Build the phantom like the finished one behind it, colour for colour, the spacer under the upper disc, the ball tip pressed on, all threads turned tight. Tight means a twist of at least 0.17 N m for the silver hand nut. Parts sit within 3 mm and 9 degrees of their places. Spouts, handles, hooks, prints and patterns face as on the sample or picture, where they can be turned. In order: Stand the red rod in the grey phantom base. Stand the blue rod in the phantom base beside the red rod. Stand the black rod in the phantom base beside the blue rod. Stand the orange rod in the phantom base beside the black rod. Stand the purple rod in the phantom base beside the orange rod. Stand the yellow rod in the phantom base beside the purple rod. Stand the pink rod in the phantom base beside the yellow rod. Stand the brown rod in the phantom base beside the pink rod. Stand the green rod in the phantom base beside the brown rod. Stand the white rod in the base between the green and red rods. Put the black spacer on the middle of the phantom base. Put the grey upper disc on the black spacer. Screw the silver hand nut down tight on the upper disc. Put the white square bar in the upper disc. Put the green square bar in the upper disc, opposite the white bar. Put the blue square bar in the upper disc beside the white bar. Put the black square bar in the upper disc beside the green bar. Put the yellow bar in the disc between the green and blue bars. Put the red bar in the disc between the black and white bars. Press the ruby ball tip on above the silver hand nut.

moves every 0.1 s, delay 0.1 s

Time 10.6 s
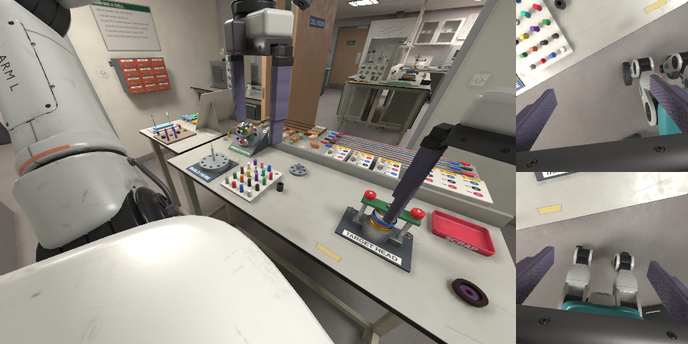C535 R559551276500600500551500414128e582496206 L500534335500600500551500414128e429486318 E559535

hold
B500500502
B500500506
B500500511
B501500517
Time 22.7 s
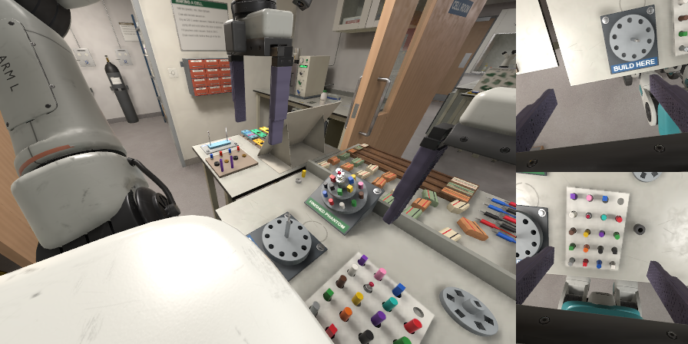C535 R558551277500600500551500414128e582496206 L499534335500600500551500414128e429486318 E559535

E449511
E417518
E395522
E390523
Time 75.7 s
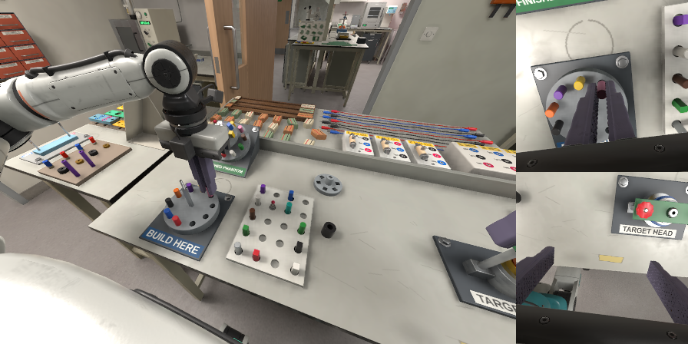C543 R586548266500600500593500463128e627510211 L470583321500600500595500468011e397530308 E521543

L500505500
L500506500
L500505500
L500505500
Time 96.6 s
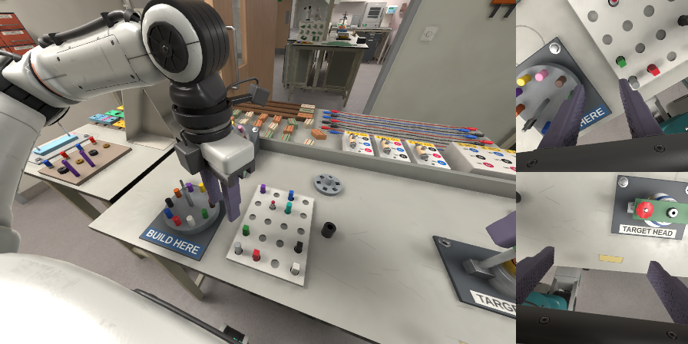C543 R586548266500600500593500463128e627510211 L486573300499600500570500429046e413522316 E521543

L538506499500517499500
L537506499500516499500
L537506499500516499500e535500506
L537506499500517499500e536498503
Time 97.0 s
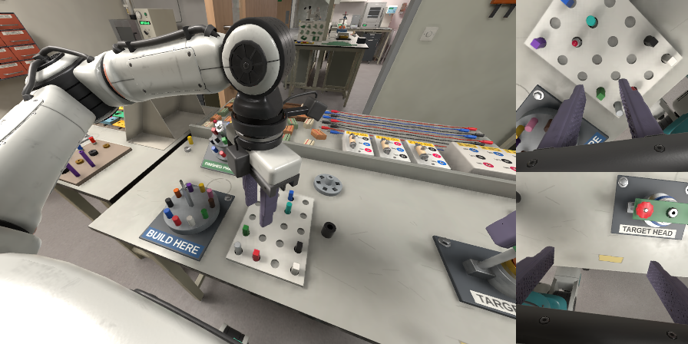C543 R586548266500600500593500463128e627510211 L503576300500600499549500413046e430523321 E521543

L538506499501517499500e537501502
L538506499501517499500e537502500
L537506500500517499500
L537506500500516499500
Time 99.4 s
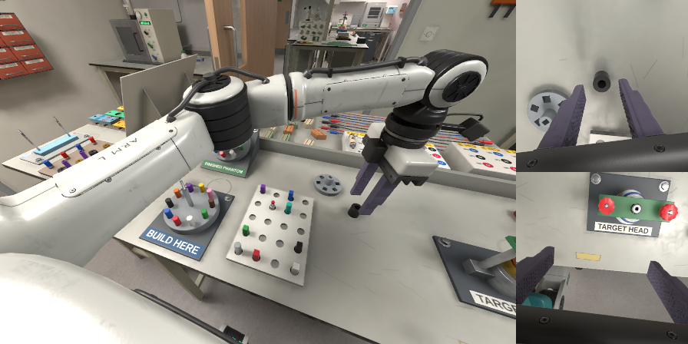C543 R600548261500600500593500463128e629515201 L562584312500600499494499400046e488527308 E521543

hold
hold
L500510499
L500519499
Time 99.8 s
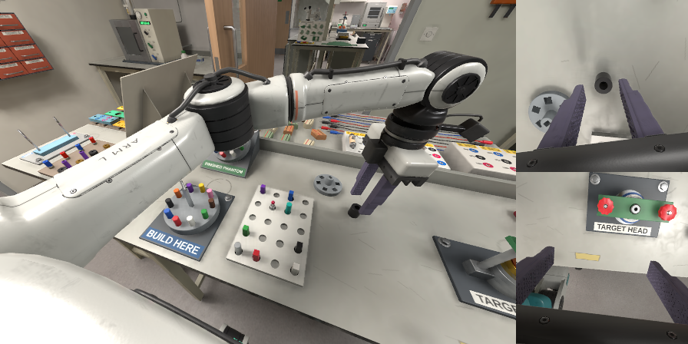C543 R601548261500600500593500463128e629515201 L562585313500600500494500400046e488527308 E521543

L500519499
L500515499
L500509499
hold
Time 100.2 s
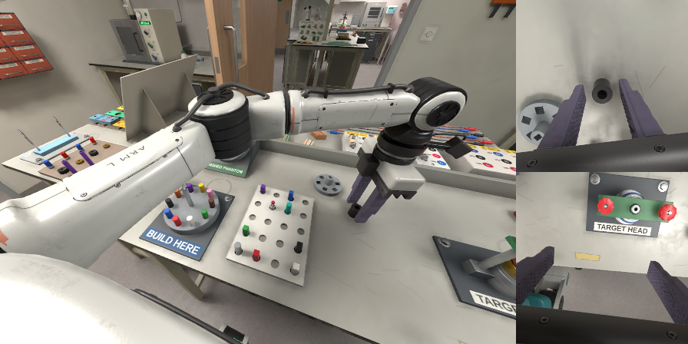C543 R601548261500600500593500463128e629515201 L562593312500600500494500400046e487531309 E521543

hold
L499500500500500500471
hold
hold
hold
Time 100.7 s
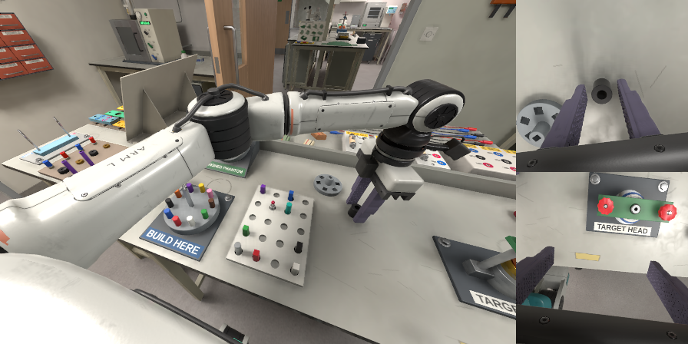C543 R600548261500600500593500463128e629515201 L562593312500600500494500400031e487532309 E521543

hold
hold
L500500500500500500493
L500500500500500500504
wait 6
L498490500e499490500
L494480500500499500500
L480477500500493500500
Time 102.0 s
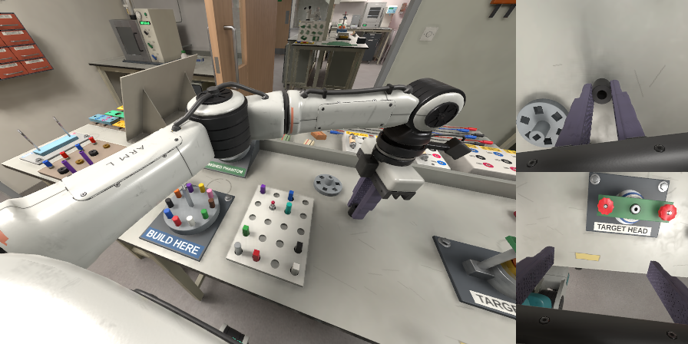C543 R600548261500600500593500463128e629515201 L562591312500600500494500400023e487530309 E521543

L465479500500486500500
L458483501500483500500
L456486501499483501500
L455488500499483501500
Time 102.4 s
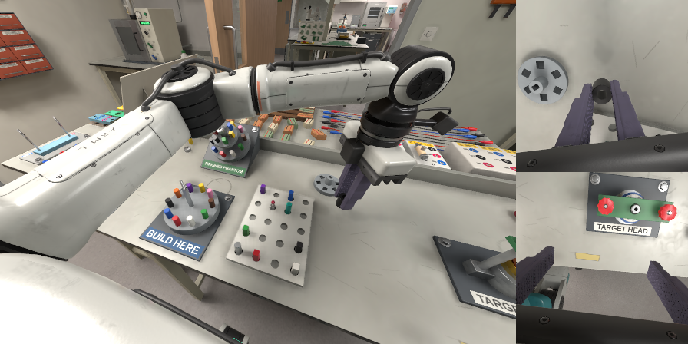C543 R601548261500600500593500463128e629515201 L549582312501600501512501401023e474525316 E521543

L455488500499483501500e458493511
L454489500499483501500e458492508
L455489500499483501500e458493505
L455488500499483501500
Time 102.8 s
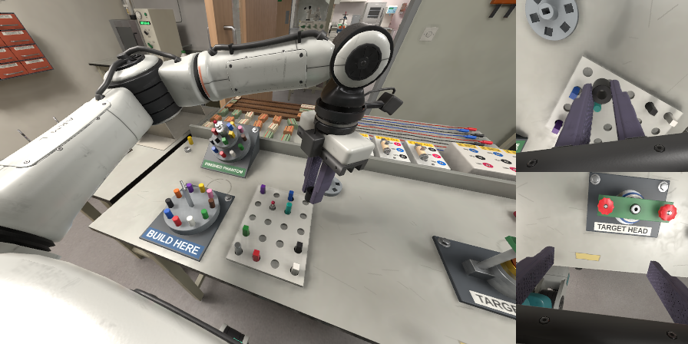C543 R600548261500600500593500463128e629515201 L529577312501600501537500407023e455523321 E521543

L455488500499483501500
L455488500500483500500
L455488501500483500500
L455488501499483501500
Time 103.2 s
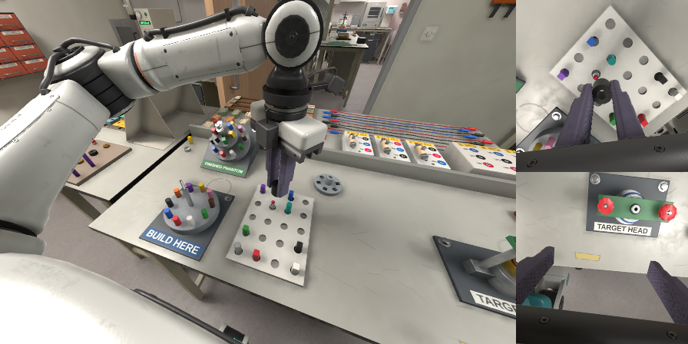C543 R600548261500600500593500463128e629515201 L509572312501600501559500420023e435521321 E521543

L455488500499483501500e458490487
L456488500499483501500e456486483
L456488500499483501500e458493482
L455488500500483501500e460500481
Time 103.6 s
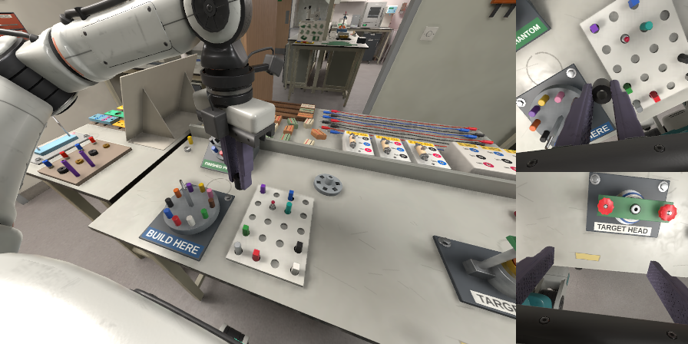C543 R600548261500600500593500463128e629515201 L489566313501600500578499438023e416517316 E521543

L455488501500483501500e462504480
L457489501500484501500e463506479
L459493500499485501500
L469499500499490501500
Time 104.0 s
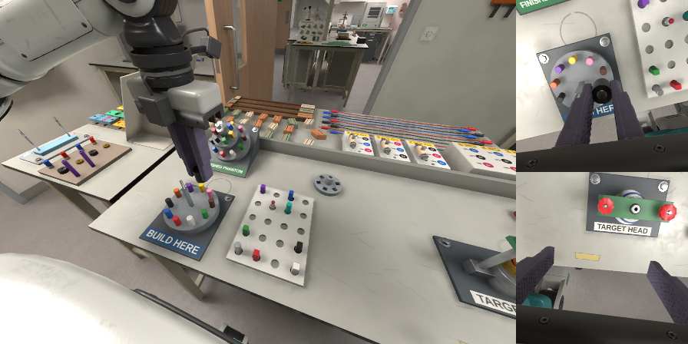C543 R600548261500600500593500463128e629515201 L469561313501600500592499460023e398519307 E521543

L481505500
L491505501
hold
L500500500
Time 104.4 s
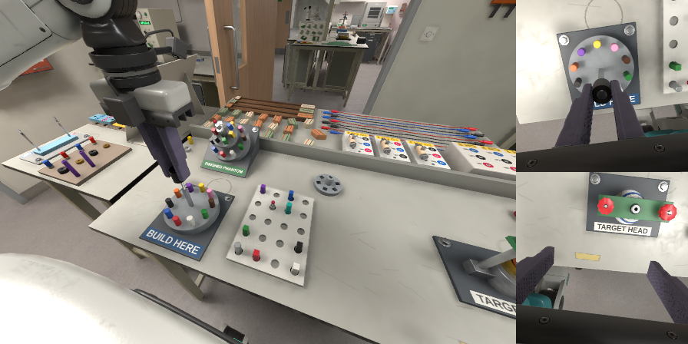C543 R601548261500600500593500463128e629515201 L459562313500600500595500469023e390522301 E521543

hold
L500501500
L500507500
L500513500
L500518500
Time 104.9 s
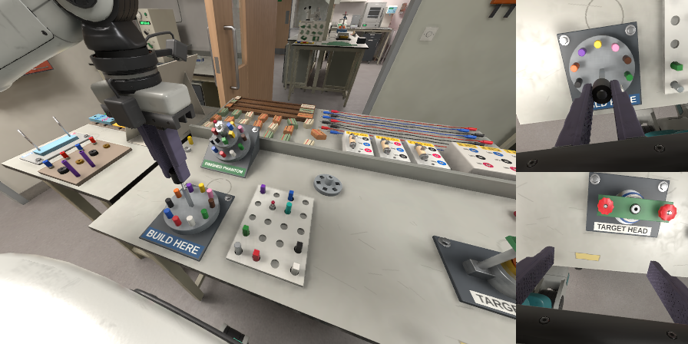C543 R600548261500600500593500463128e629515201 L459563313500600500595500468023e390523301 E521543

L500521500
L500522500
L500521500
L500521500
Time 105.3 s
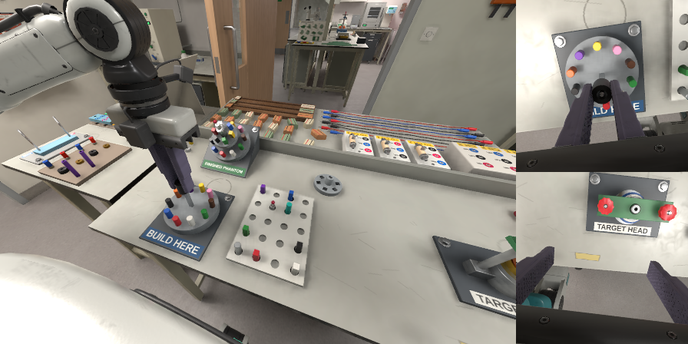C543 R600548261500600500593500463128e629515201 L459572313500600500595500468023e388526300 E521543

L500521500
L500520500501500500500
L500518500
L501514500
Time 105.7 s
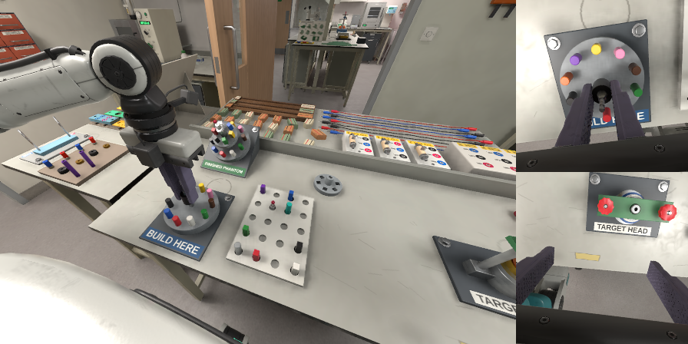C543 R600548261500600500593500463128e629515201 L459582313500600500595500468023e387529299 E521543

L500509501500500500512
hold
L500501500
hold
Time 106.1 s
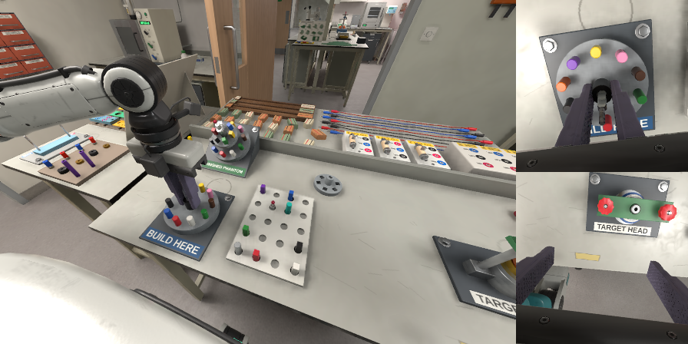C543 R600548261500600500593500463128e629515201 L459586313500600500595500468030e387531299 E521543

hold
hold
L501486501
L504474505e506489505
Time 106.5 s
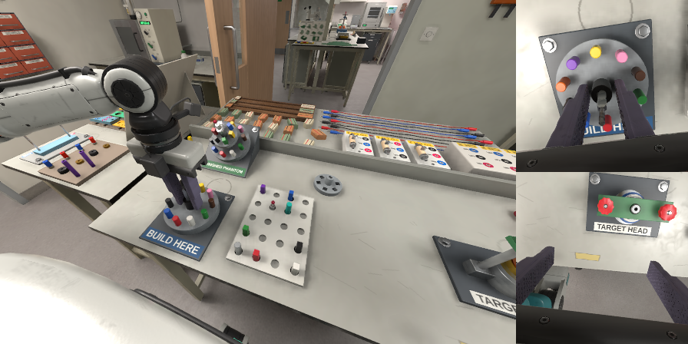C543 R601548261500600500593500463128e629515201 L459585313500600500595500468035e387531299 E521543

L513475517500503500500e516486513
L524483527500506500503e526487521
L537492525500507500500
L547500518500506500500
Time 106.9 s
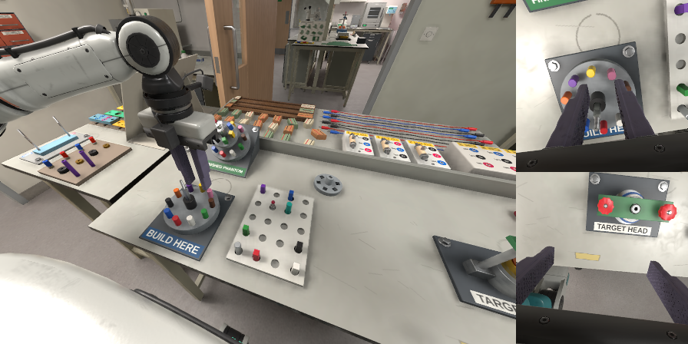C543 R601548261500600500593500463128e629515201 L467576321500600500593500463035e394526305 E521543

L552504512500506500500
L553504509501507500500
L553504508501507499500
L553504508500507499500e548495514
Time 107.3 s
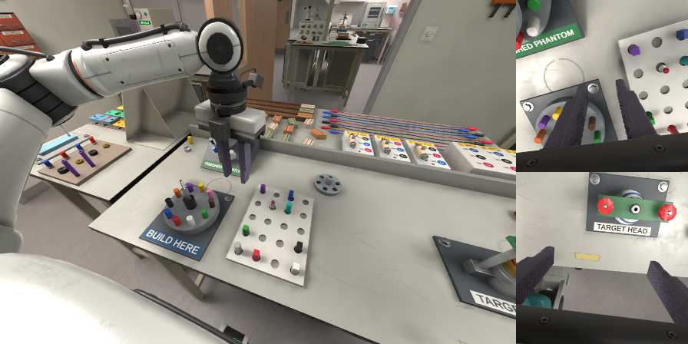C543 R600548261500600500593500463128e629515201 L490577327499600500589501453038e414523317 E521543

L553504509501506499500
L553503509501506499500
L552504508501507499500
L552504508501507499500
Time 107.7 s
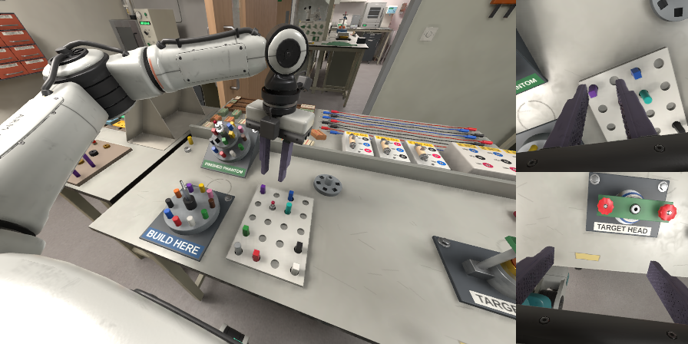C543 R600548261500600500593500463128e629515201 L514578330499600500584500445038e437521322 E521543

L553503508501507499500
L553503508501506499500e554499491
L553504509501506499500e554500486
L550505509501506499500e554503482
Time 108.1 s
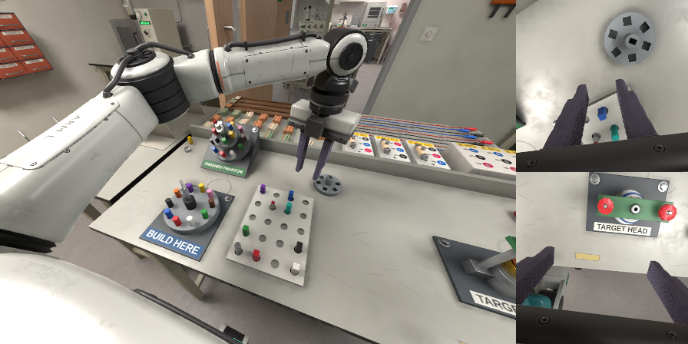C543 R600548261500600500593500463128e629515201 L537580334499600500578500437038e461522320 E521543

L539507506501504499500
L526508504
L513506503
L504502502
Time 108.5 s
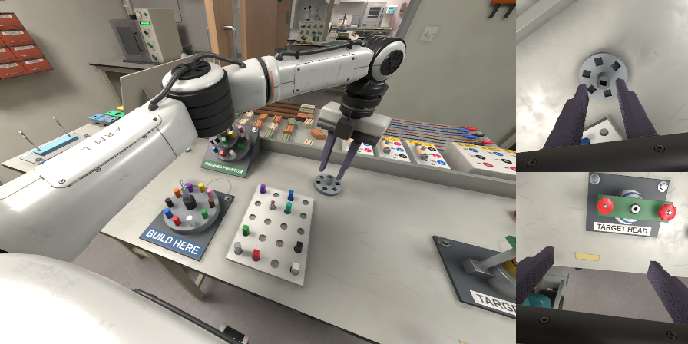C543 R600548261500600500593500463128e629515201 L552583336500600500574500433038e481524312 E521543

hold
hold
L501508500
L501517500
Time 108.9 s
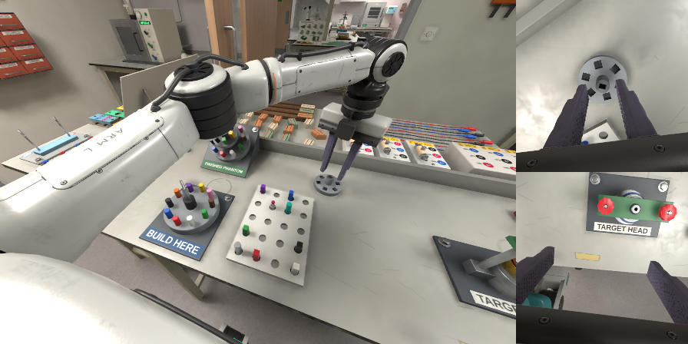C543 R600548261500600500593500463128e629515201 L552583336500600501574500433038e481524312 E521543

L500518500
L499514500
L500508499
hold
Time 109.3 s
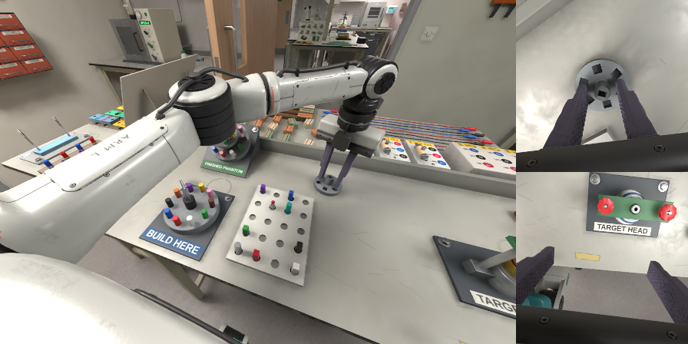C543 R601548261500600500593500463128e629515201 L552590336500600501574500433038e481528313 E521543

hold
L500499500499500500472
hold
hold
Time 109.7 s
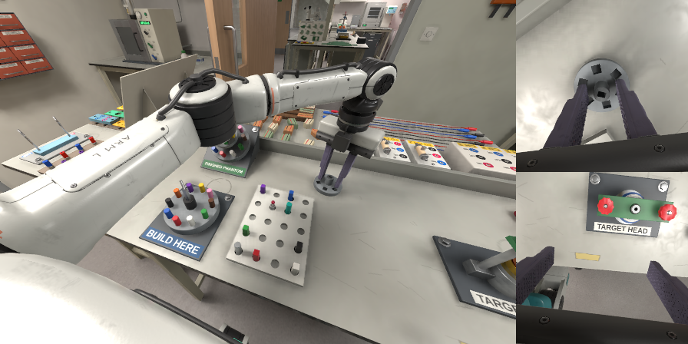C543 R601548261500600500593500463128e629515201 L552590336500600500575500433038e481528313 E521543

hold
hold
hold
hold
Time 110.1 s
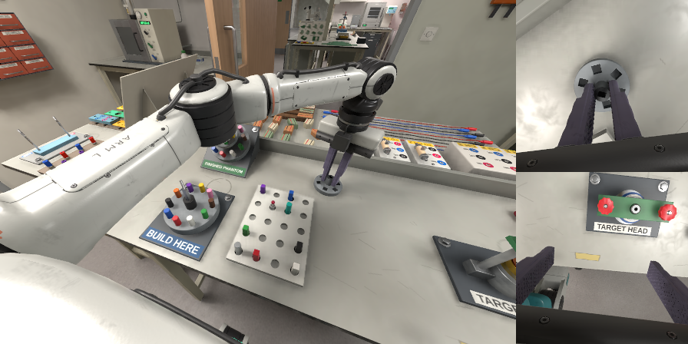C543 R600548261500600500593500463128e629515201 L552590336500600500575500433019e481528313 E521543

hold
L496489500
L490477498500499500500
L475474494500495500500e471483511
L460478490500490500500e455485517
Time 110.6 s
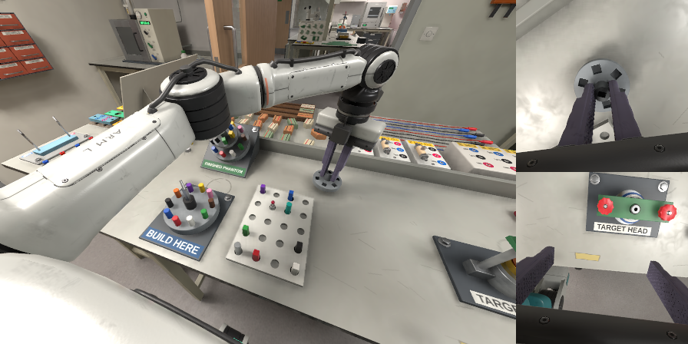C543 R600548261500600500593500463128e629515201 L549584335501600500576500435019e478526314 E521543

L452482489500487500500e448488516
L450485487499486501500e449491511
L450486487498487501500e451492507
L451486487499487501500
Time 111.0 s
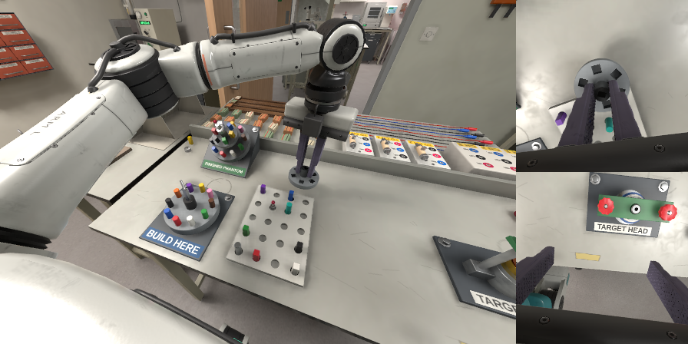C543 R601548261500600500593500463128e629515201 L528576330501600501587500450019e457520320 E521543

L451485488499487501500
L450486487499487501500
L450486488499486500500
L450485488499486500500
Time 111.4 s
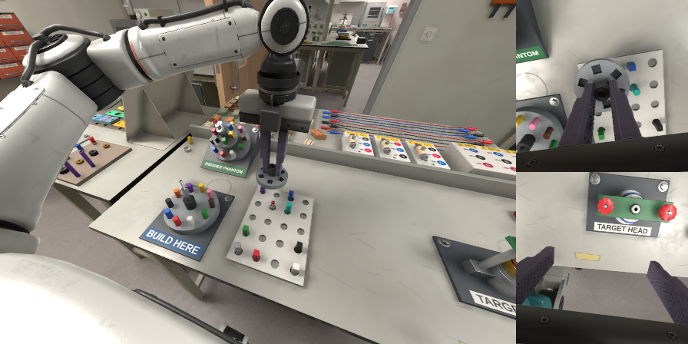C543 R600548261500600500593500463128e629515201 L507570325501600501595500468019e435517320 E521543

L450485487499487501500e455496487
L451486487499487501500e457496484
L451486488499487501500e458499482
L451485488499487501500e460501480
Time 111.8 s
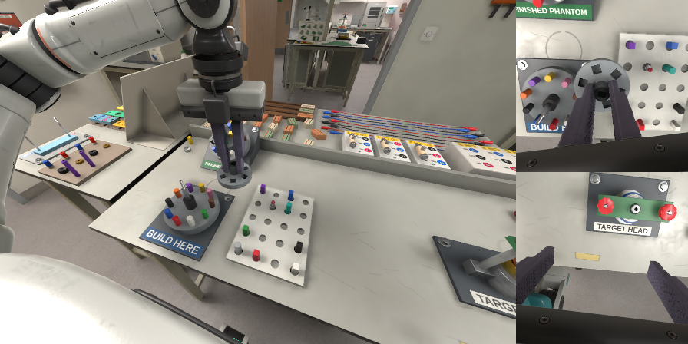C543 R600548261500600500593500463128e629515201 L485564319501600501599499488019e414516315 E521543

L450486488499486501500e460504477
L453489488499487501500e462507476
L463496491499493501500
L476503494
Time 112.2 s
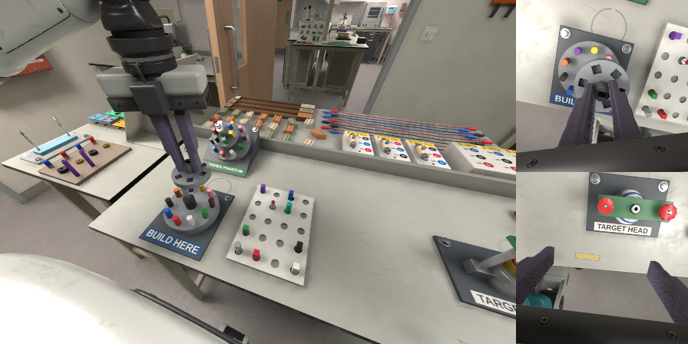C543 R601548261500600500593500463128e629515201 L464558314501600501600499507019e396518305 E521543

L488504497
L496501499500499500500
hold
L500500500500500500500
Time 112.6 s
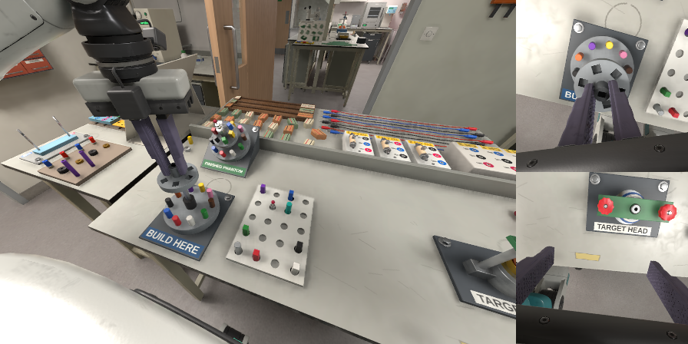C543 R601548261500600500593500463128e629515201 L459559313500600500600500508019e391520301 E521543

hold
L501502500
L501503500
L500504500
L500504500
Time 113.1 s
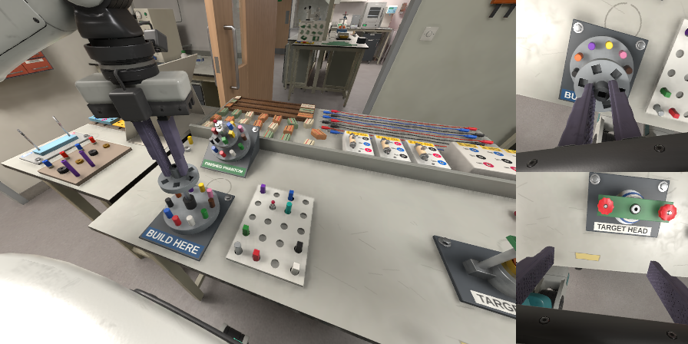C543 R600548261500600500593500463128e629515201 L460560313500600500600500508019e391521301 E521543

hold
hold
hold
L500506500
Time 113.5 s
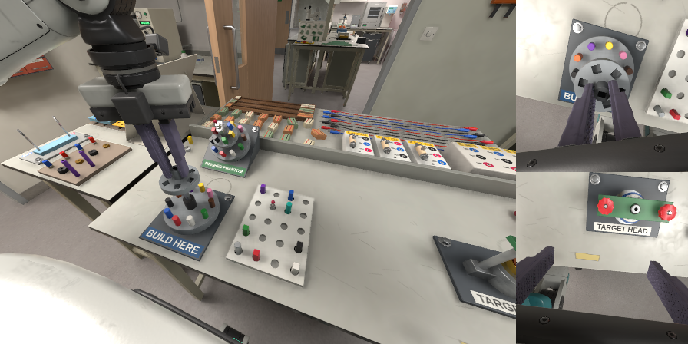C543 R600548261500600500593500463128e629515201 L460561313500600500600500508019e390521301 E521543

L500512500
L500515500
L500515500
L500515500
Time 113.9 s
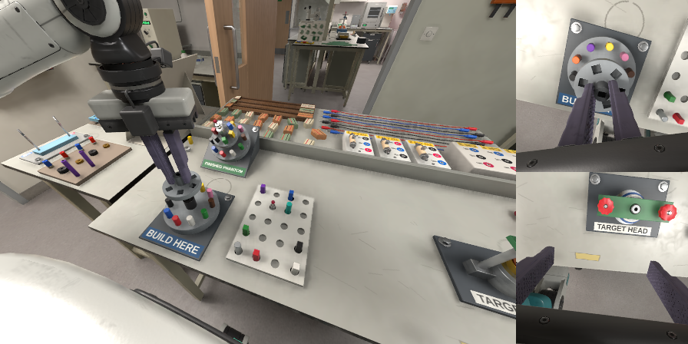C543 R600548261500600500593500463128e629515201 L460566313500600500600500508019e390523301 E521543

L500514500
L500514500
L500514500
L500511500
